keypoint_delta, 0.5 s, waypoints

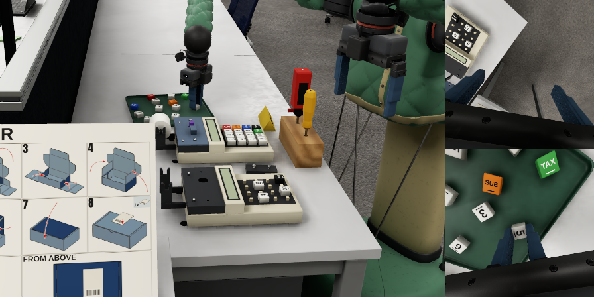R -52 687 1776, 0 100 1, 56 0 83, 21. L 267 357 987, 0 100 0, 55 0 -84, 110. Base. Camera 711, 2 43 90, 100 -5 0

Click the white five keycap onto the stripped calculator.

R505456484514500516487500483 L500499501
